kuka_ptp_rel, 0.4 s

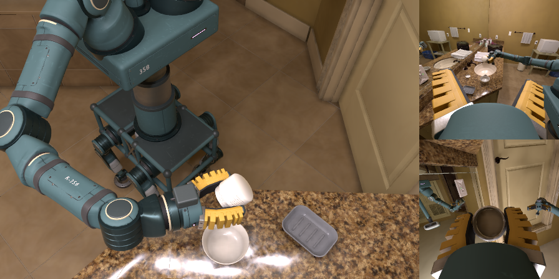R joints 68 91 98 80 144 -56 107, 655 -296 267, 46 88 -9, -89 46 0, 49. L joints 21 19 3 100 65 83 51, 540 195 470, 18 -98 -7, -98 -18 -11, 87. Torso joints 216. Camera 834 -550 890, -39 42 -82, 72 70 2

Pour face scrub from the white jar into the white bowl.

R: PTP_REL {A1 -2.66, A2 -4.36, A3 7.83, A4 0.45, A5 0.85, A6 -0.10, A7 8.17}
R: GRIP(39.6)
L: PTP_REL {A1 0.03, A2 0.15, A3 -0.02, A4 0.05, A5 -0.01, A6 -0.04, A7 -0.19}
SET_torso({t1 1.5})
